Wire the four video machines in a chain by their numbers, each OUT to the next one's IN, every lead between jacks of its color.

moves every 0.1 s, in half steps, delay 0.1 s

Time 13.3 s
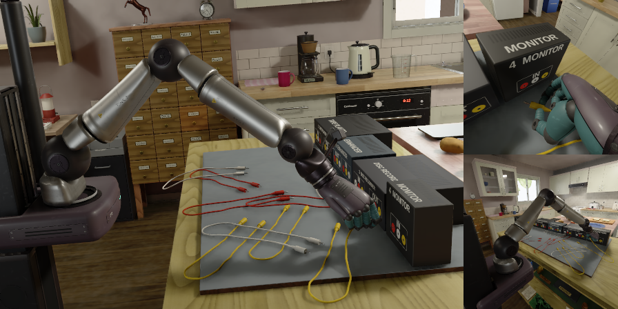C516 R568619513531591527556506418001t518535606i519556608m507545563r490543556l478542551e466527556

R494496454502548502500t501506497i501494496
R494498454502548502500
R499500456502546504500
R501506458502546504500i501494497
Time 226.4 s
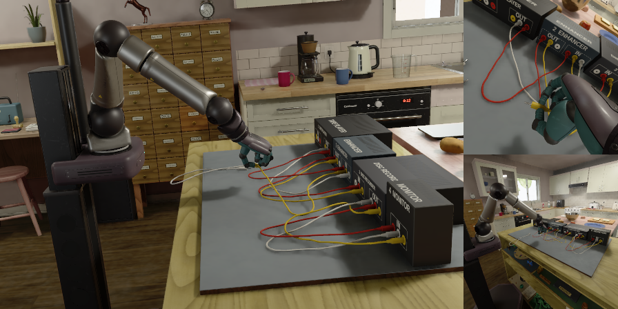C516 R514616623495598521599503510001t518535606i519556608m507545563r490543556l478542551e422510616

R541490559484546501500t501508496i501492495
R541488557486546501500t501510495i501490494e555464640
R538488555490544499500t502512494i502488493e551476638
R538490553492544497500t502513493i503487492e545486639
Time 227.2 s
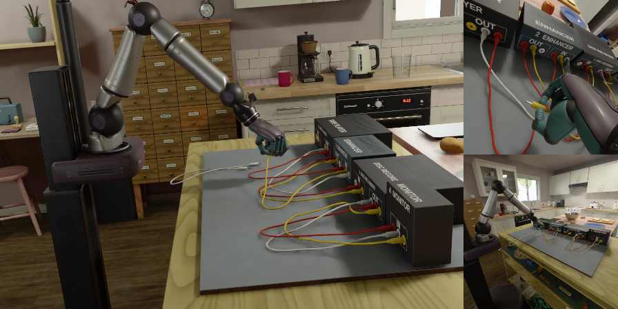C516 R528615642504599511591501459000t518535606i519556607m507545563r490543556l478542551e437503663

R541496557498546480500e524542671
R541496557498544478500
R541496557496544478500
R541496557494544476500
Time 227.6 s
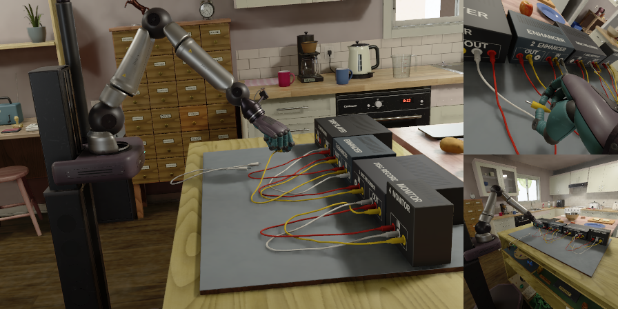C516 R535614651517598508577492436000t518535606i519556607m507545563r490543556l478542551e440511691

R541494559492544477500
R541496559492544477500
R541494559492544477500
R541496557490544479500t501510495i502490494
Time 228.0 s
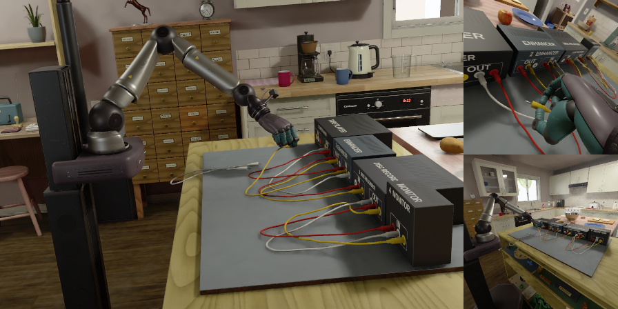C516 R543614661530595498556480420000t518535606i519556607m507545563r490543556l478542551e439530718

R543498559488544479500t501508496i502491495
R543500559486542481500t500506498i501494497m500500499
R543502559484542481500
R543506559485542483500
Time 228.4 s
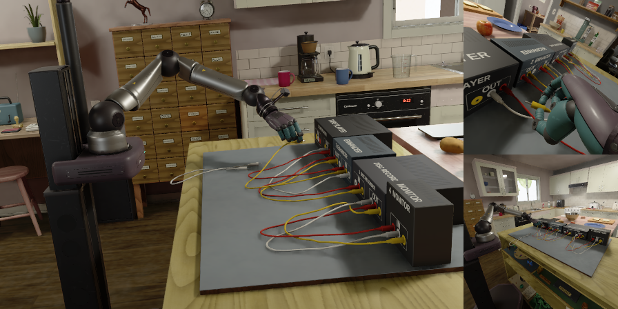C516 R550613671539590483532470410001t518535606i519556608m507545562r490543556l478542551e439553731

R545514557485542483500t501508496i502492495
R544530549485536487500t501509495i502491494m500500501
R539546535489526491500t501511494i502490493
R528550520494516494500t502512493i502488492
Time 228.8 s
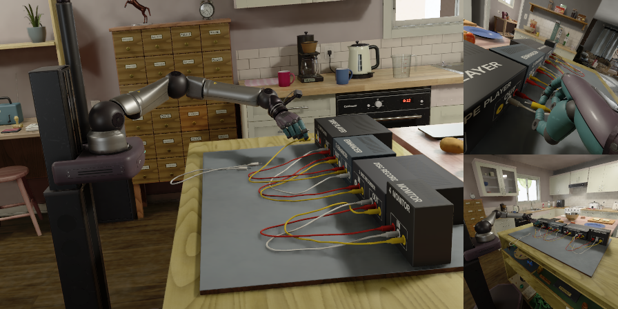C516 R558616680542584466508460409001t517535606i519556608m507545562r490543556l478542551e446571731

R517544509t502514493i503487492
R508528501t502514492i503486491
R502514498500500500500t501510495i502490494
R500504498t500506497i501494496m500500499
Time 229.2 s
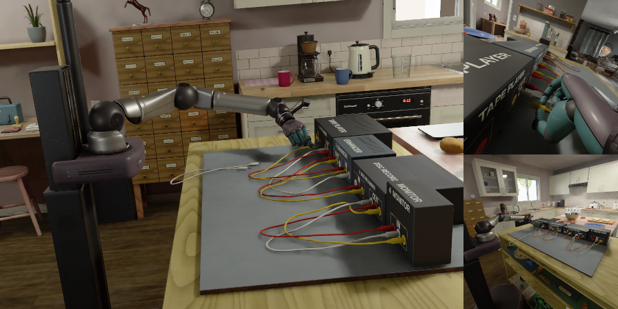C516 R561623682541583462502458409000t518535606i519556608m507545563r490543556l478542551e449577728

hold
hold
hold
hold
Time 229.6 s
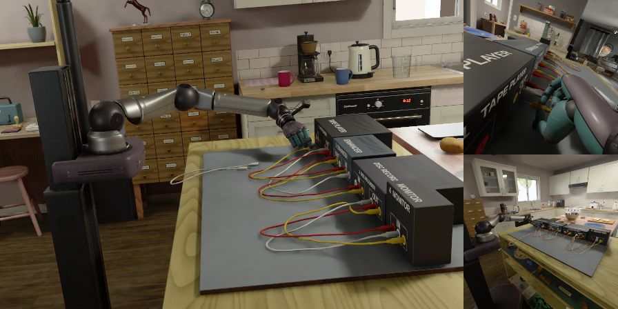C516 R561624682541583462503458409001t517535606i519556608m507545562r490543556l478542551e450577728

R498498496
R498498494
hold
hold
hold
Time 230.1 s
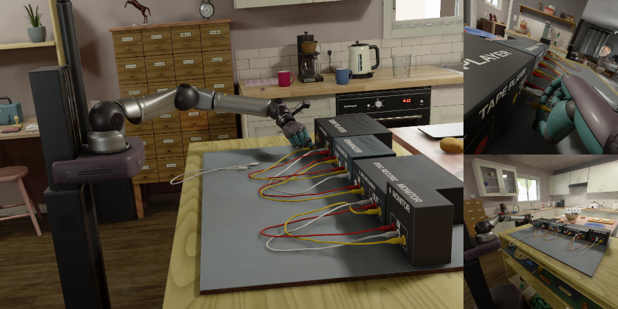C516 R561624681541583462503458409001t517535606i519556608m507545562r490543556l478542551e450577728

hold
R504496498500502502500
R508496499
R512496499
R512498499500502502500
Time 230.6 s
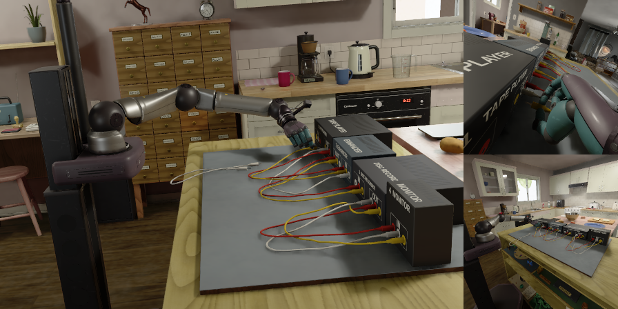C516 R563623681540583462502458409001t517535606i519556608m507545562r490543556l478542551e451577727

R514498499
R514498499
R514498497
R512498499
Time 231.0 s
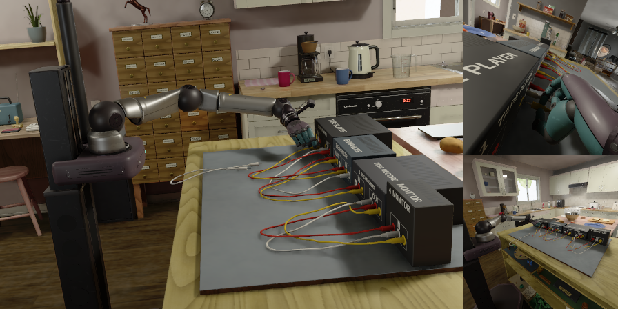C516 R565623682539584462502458409001t517535606i519556608m507545562r490543556l478542551e454577724

R512498497
R512498499
R508498499
hold
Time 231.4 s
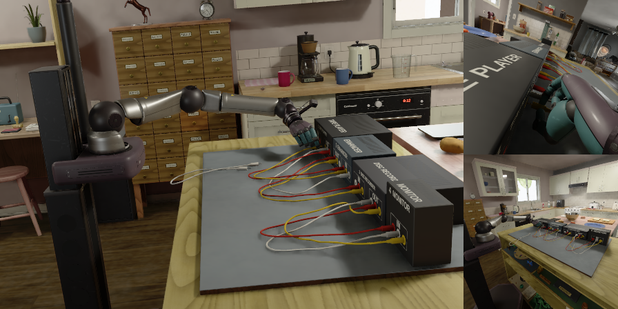C516 R567623682539584462502458409001t517535606i519556608m507545562r490543556l478542551e456578722

Rt502507497i501492496m500500501
Rt503509496i502491495
Rt503510495i502489494
Rt503512494i503488492
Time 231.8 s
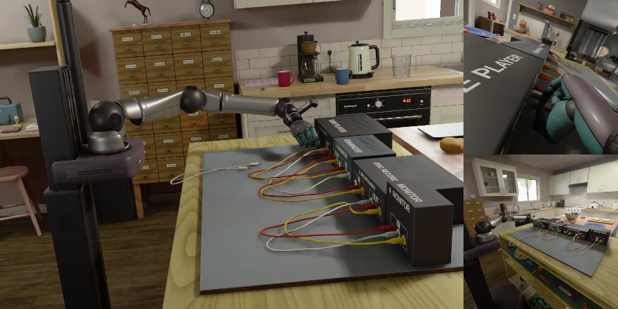C516 R567623682539584462502458409001t517535606i519556608m507545563r490543556l478542551e457578722

R502498500t503518490i504483488
R506496500t503520488i504481486
R508496501t504521488i505480486
R510498501
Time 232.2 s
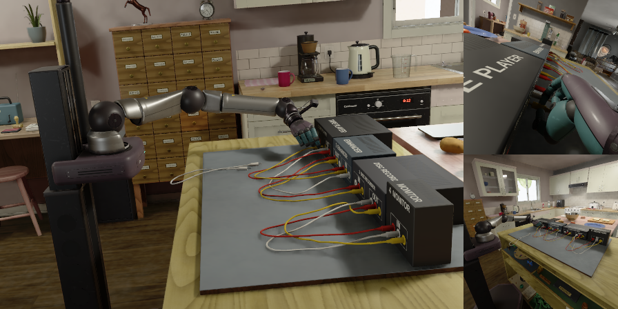C516 R568623682539584462502458409000t517535606i519556608m507545563r490543556l478542551e457578721

R512498501t504521487i505480485
R514496499
R516496499
R514494503
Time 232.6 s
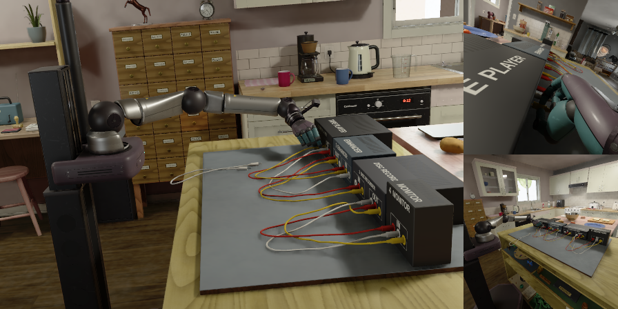C516 R569623682539584462502458409000t517536606i518556608m507545563r490543556l478542551e459579719

R510496505
R506498506
R506500506
R506500502
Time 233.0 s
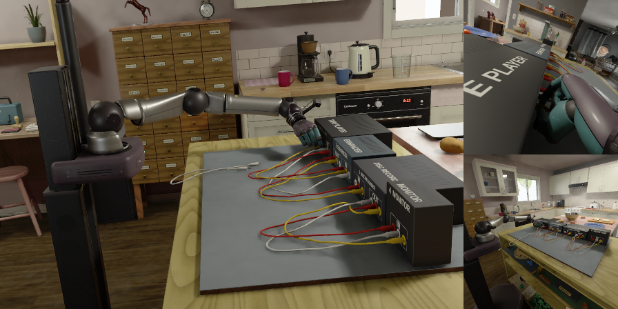C516 R570623682539584461501458409000t516536606i518556608m507545563r490543556l478542551e460580718

hold
R506498500
R504496500
R500496498
R498496498
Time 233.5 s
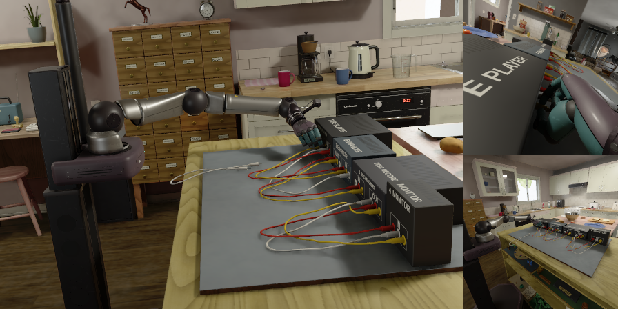C516 R570623682539584462501458409000t516536606i518556608m507545563r490543556l478542551e460579718

R496496498
hold
hold
hold
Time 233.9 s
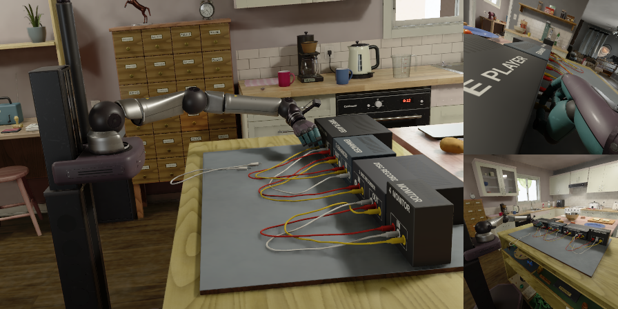C516 R570623682539584462502458409000t517536606i518556608m507545563r490543556l478542551e459579719

Rt503516491i504483489
Rt501506498i501494497
Rt500499500i500501500
Rt500496501i500503500
Rt500495501i499505500
hold
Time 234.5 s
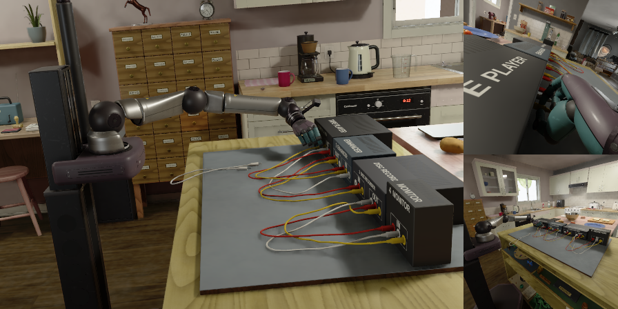C516 R570623682539584462502458409003t517533607i518558609m507545563r490543556l478542551e459579719

Rt500499499i499504499m500499502r500499502l500499501
Ri500502499m500499506r500498504l500499504
Rr501497505l500499503
R494490496t501500500m500500506r500499506l501499505
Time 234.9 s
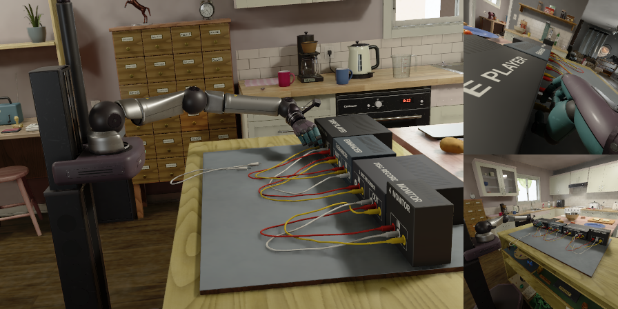C516 R570623682539584462502458409007t517531606i518563608m507544567r490541559l478541553e459579719

R488482497t501497500i500503500m500500506
R472468498r500500504l500500503
R454464496l500500502
R427468492504498502500r500500502
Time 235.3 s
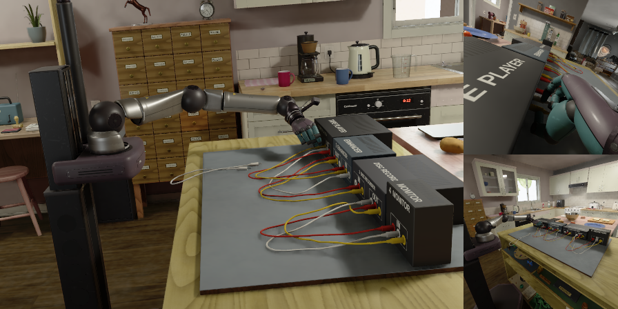C516 R567620682539584462502458409010t518529606i518565608m507544573r490540564l478540557e455575723

R405478486510498503500
R386488481519496507500r500500501l501500501
R380496477523496508500
R376502476525494510500l500499501e411414539
